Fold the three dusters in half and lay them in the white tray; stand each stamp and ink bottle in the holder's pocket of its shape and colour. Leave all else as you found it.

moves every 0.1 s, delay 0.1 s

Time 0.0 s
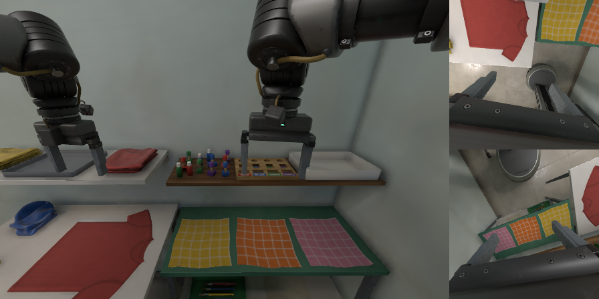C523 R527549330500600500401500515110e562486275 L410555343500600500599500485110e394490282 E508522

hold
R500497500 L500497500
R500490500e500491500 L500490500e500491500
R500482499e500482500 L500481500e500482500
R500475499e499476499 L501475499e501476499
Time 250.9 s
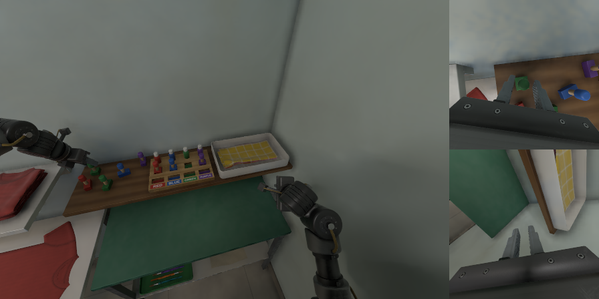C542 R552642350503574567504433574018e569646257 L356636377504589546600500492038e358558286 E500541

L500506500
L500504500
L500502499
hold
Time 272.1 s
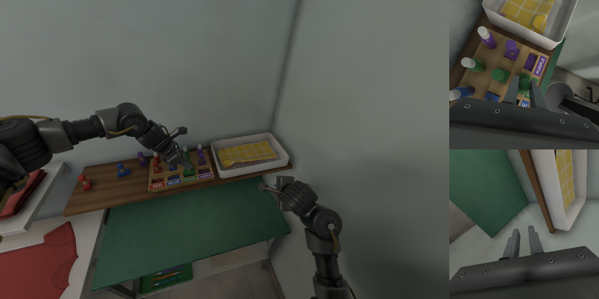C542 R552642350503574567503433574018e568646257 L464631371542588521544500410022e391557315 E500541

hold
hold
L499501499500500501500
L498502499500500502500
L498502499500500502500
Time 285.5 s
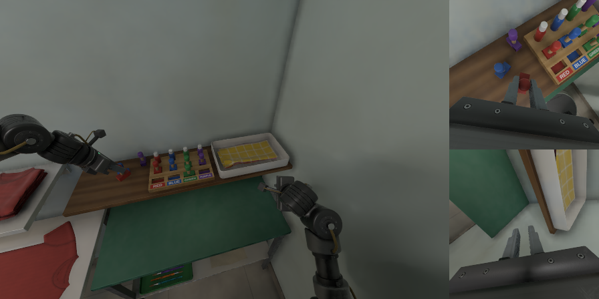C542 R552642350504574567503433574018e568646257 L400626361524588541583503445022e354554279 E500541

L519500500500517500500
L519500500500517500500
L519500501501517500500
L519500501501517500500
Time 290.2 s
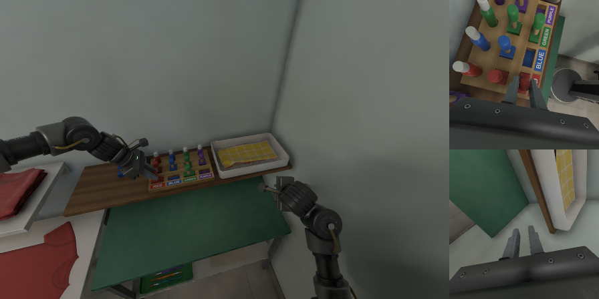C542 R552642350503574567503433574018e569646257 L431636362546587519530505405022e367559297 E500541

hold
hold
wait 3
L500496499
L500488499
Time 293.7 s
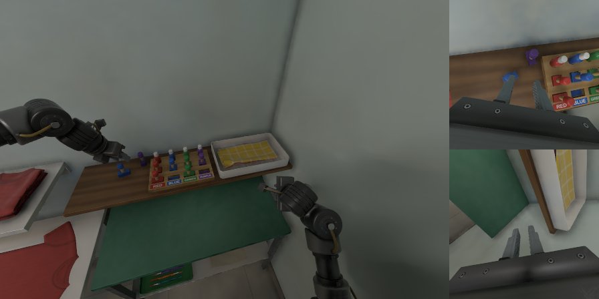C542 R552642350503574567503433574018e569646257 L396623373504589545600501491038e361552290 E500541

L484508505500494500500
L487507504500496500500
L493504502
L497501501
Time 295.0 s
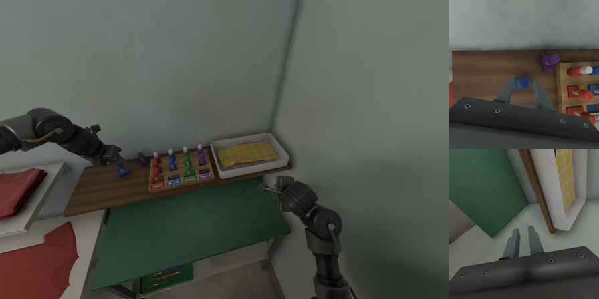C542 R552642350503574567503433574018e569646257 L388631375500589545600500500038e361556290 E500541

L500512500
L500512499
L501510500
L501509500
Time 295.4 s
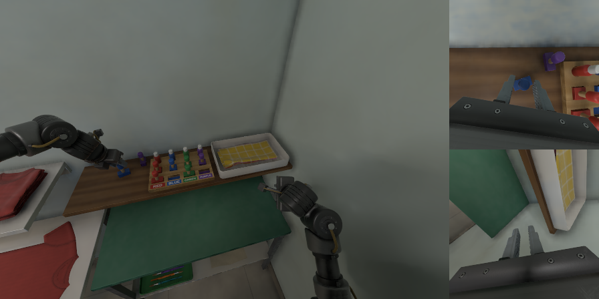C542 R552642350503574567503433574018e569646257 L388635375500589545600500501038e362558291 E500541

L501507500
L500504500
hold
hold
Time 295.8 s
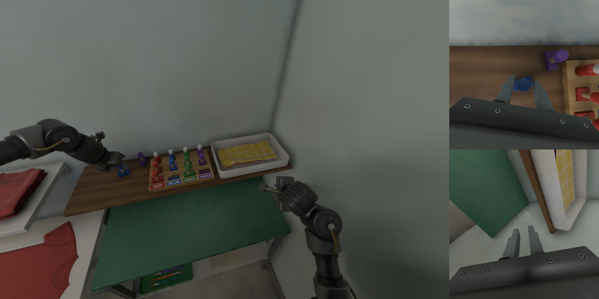C542 R552642350503574567503433574018e569646257 L389638375500589545600500500038e362560291 E500541

hold
L500500500501500500495
hold
L500500499500500500495
L500500499500500500495e501495502
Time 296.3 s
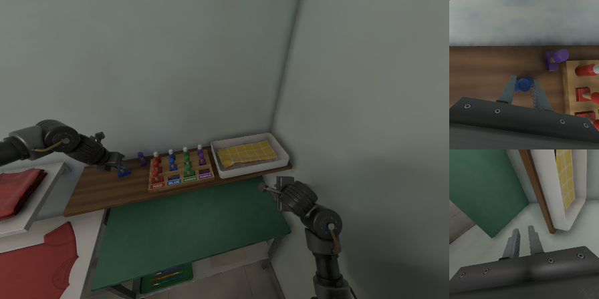C542 R552642350503574567503433574018e569646257 L388638375500589546600500500033e362560290 E500541

Re500500500 Le501496501
L501499500500500500495
hold
L501501500500500500495
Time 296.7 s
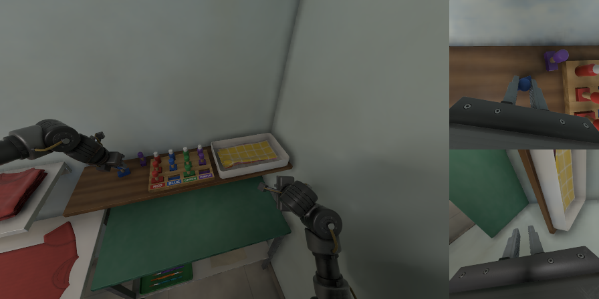C542 R552642350504574567504433574018e569646257 L389638375500589546600500501023e362559291 E500541

L500500500
L500500500500500500495
L500500500500500500504
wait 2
L500495500
L500489500
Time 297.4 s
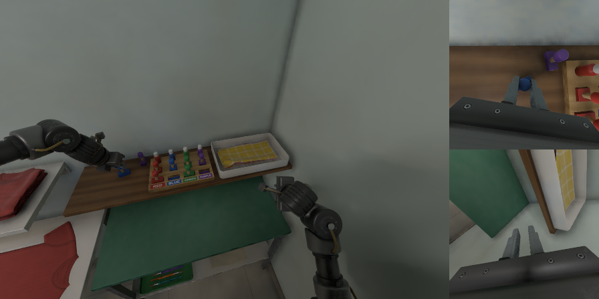C542 R552642350503574567503433574018e569646257 L389638375500589546600500501022e362559291 E500541

L500481500
L500476499
L501473499
L502474499
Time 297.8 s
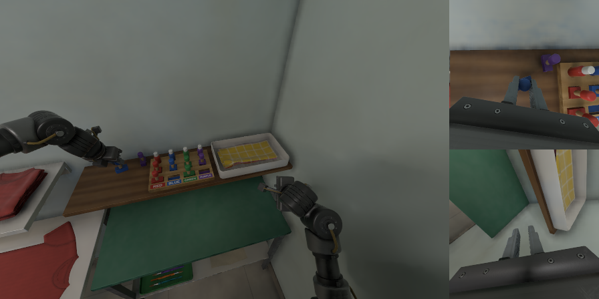C542 R552642350503574567503433574018e569646257 L389630375500589546600500501022e361556290 E500541

L505474500
L508475499500501500500
L513480498
L517485498500502500500
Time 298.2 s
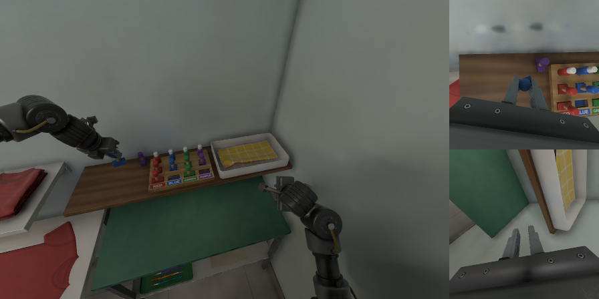C542 R552642350503574567503433574018e569646257 L391620375500589546600500500022e361552290 E500541

L521490497500503500500
L525492497500504500500e505493505
L527495496500505500500e507494508
L527497496500505500500e508496509
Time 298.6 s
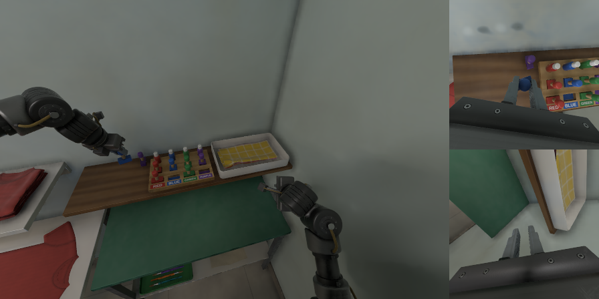C542 R552642350504574567503433574018e569646257 L400615374502589546600500495022e363549292 E500541

L527499496500505500500
L526500496500505500500
L526500496500505499500
L526500496499505499500
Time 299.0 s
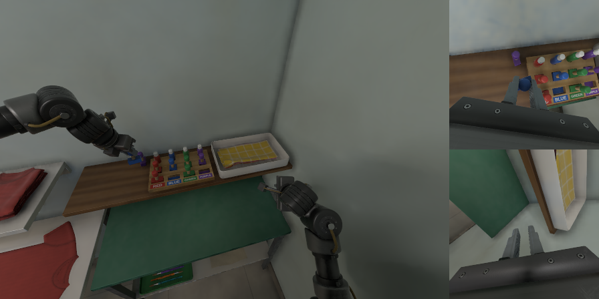C542 R552642350503574567503433574018e568646257 L411615372505589546599500488022e366548296 E500541

L526500496500505500500
L527499496500505500500
L527500496500505500500
L526500496500505500500
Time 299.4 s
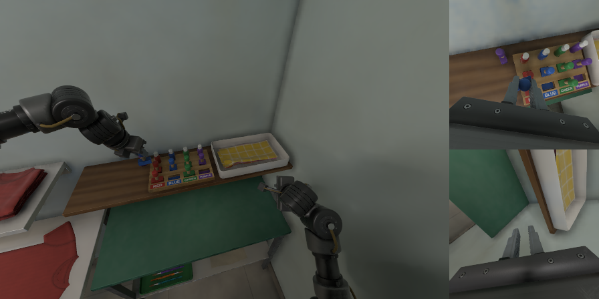C542 R552642350504574567503433574018e568646257 L422615370509589545598500481022e370548299 E500541

L525500496500505500500e511497510
Re501500500 L525500496500504500500e512496510
L526501496500504500500e512497510
L527503496500504500500
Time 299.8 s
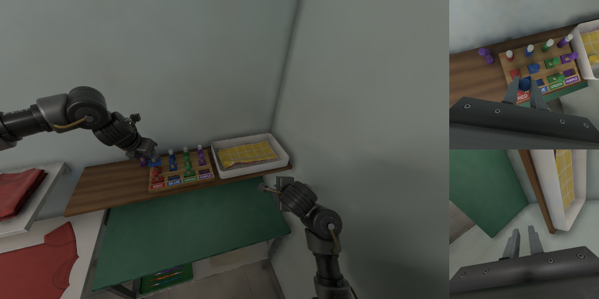C542 R552642350503574567503433574018e569646257 L433615369512589545597500475022e374547304 E500541

L527505497500504500500
L525510496
L520513497
L514517498500501500500
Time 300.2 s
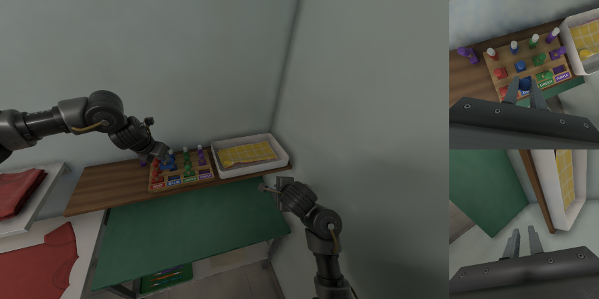C542 R552643350503574567503433574018e569646257 L443619367513589544596500471022e380549308 E500541

L509521498
L504524499
L501522499
L501518500
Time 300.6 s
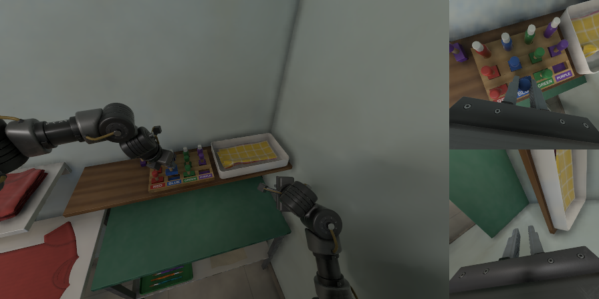C542 R552643350503574567503433574018e569646257 L446628367514589544595500470022e383554311 E500541

L501513499
L500509500
L500504500
hold
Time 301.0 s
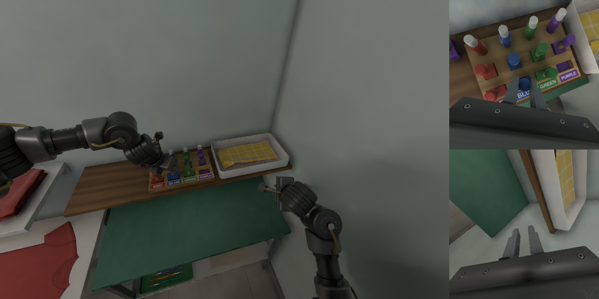C542 R552643350503574567503433574018e569646257 L447633367514589544595500470022e383558311 E500541

hold
L500502499500499500500
L500504499500498500500
hold
L500502500501499501500
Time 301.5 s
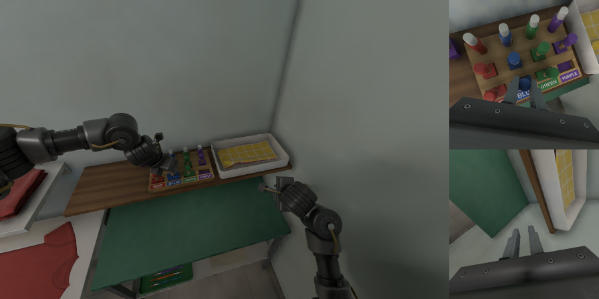C542 R552643350503574567503433574018e570646257 L447634367513589544596500471022e383559311 E500541

L500502500
L500503500
L500503500e500497501
Re497502500 L500504499e500499500
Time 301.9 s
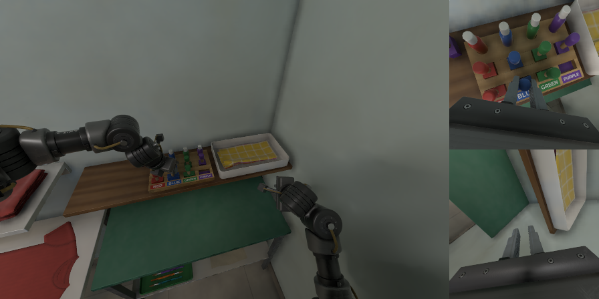C542 R552643350503574567503433574018e569646257 L447635367512588545596501472022e384560311 E500541

L500504500
L500504500
L500504500
L500503499
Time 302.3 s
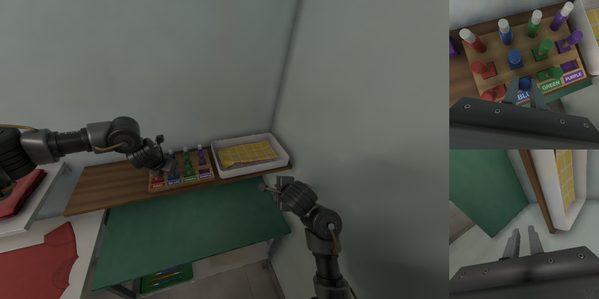C542 R552642350504574567504433574018e569646257 L447636367512588545596501472022e384559311 E500541

L500504499
hold
hold
L500504499499500500516
hold
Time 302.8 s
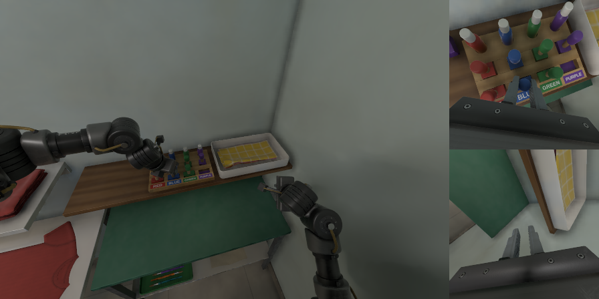C542 R552642350503574567503433574018e569646257 L446636367512588546596501472022e384560311 E500541

hold
hold
L500500500
hold
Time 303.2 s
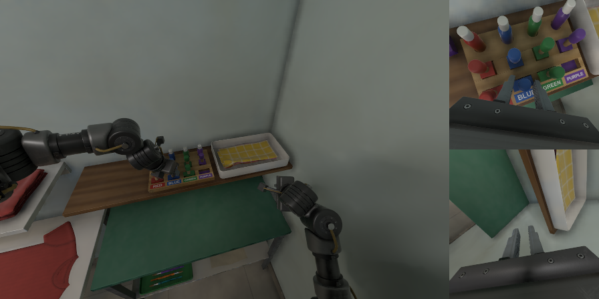C542 R552642350504574567503433574018e569646256 L446637367512589545596501472038e384560311 E500541

hold
hold
L500497500
L500491500
L500484500
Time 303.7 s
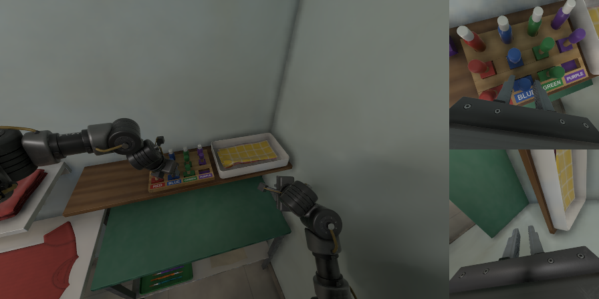C542 R552642350503574567503433574018e569646257 L446637367512589545596501472038e384560311 E500541

L500478500499499500500
L495476503499497500500
L489479507498493499500
L482483511499491499500
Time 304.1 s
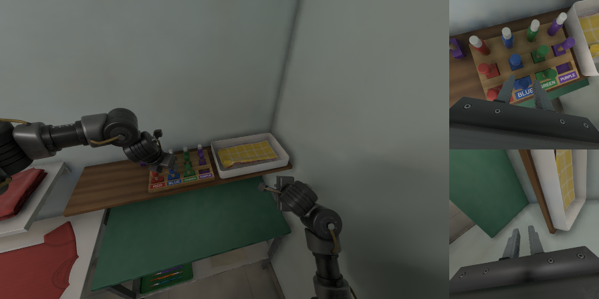C542 R552642350503574567503433574018e569646257 L446629367511589544597501474038e384555311 E500541

L478487513499490500500
L477491514500489500500
L476495514500488500500e497494497
L476498514500488500500e498495498
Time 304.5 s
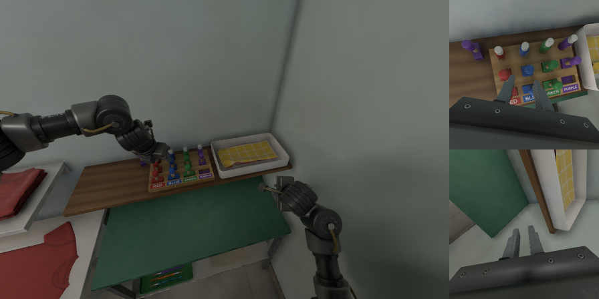C542 R552642350504574567503433574018e569646257 L438623372506589544599500488038e383552310 E500541

L476499515500487500500
L475500515500486500500
L475500515500485500500
L475500515500485501500
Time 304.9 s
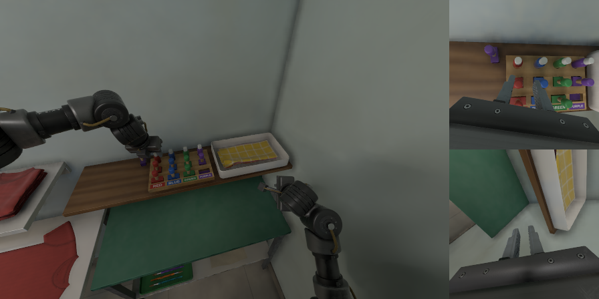C542 R552642350503574567503433574018e568646257 L427622378498589545600499506038e382550310 E500541

L476500514500486501500
L476500514500488500500
L476500514500489500500
L477501514501491500500
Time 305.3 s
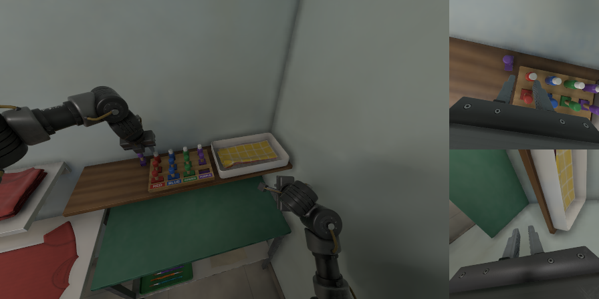C542 R552642350503574567503433574018e568646257 L417622384489590543597499526038e384551311 E500541

L477504513501493501500
L479507512500495501500
L483509510500496500500
L488508508
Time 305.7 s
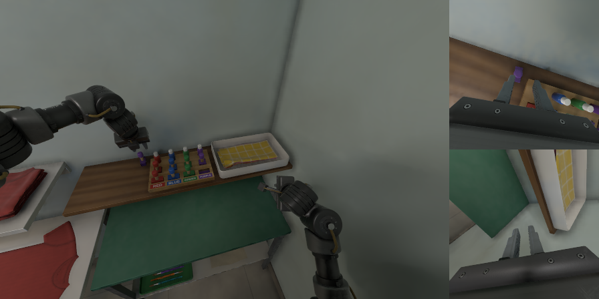C542 R552642350504574567503433574018e569646257 L407624390484589542593500536038e385552312 E500541

L491506505500498500500
L495503503e502499501
L498502501e501497500
L500500500
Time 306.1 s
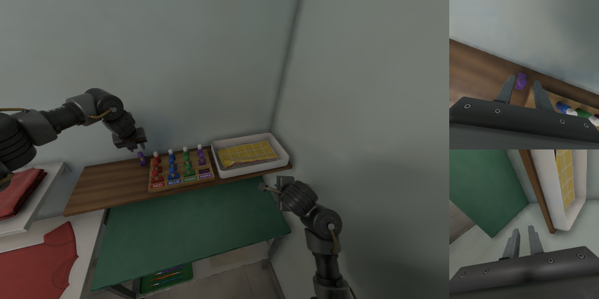C542 R552642350503574567503433574018e569646257 L403627393483590541592500539038e386553312 E500541

hold
hold
L500502500
L500505500
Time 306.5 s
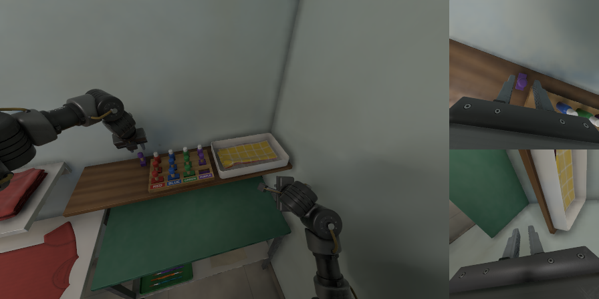C542 R552642350503574567503433574018e569646257 L403627393483590541592500539038e386553313 E500541

L500508500
L500510500
L500511501501500501500
L500512501
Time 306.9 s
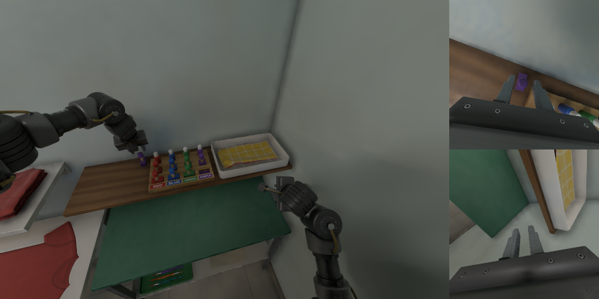C542 R552642350503574567503433574018e569646257 L403630393483590541592500539038e386555313 E500541

L501512500
L500511500
L500509500
L500508500
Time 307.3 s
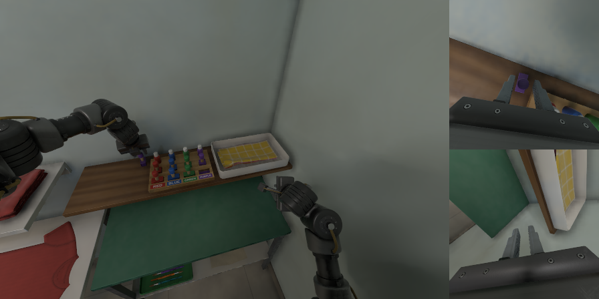C542 R552642350503574567503433574018e569646257 L403635393482589542592500539038e387558313 E500541

L500506500
L500504500
hold
hold
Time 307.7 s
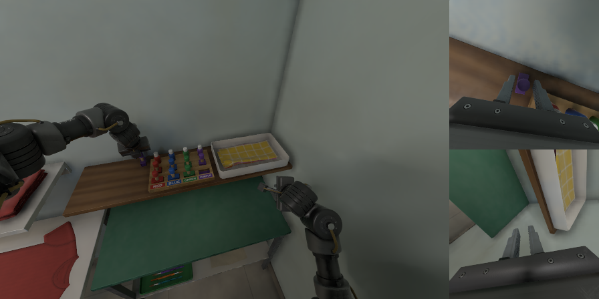C542 R552642350503574567503433574018e569646257 L403638393482589542592500539038e387560313 E500541

hold
L500500500500500500495
hold
L500500500500500500495
L500500500500500500495
L500499500500500500495
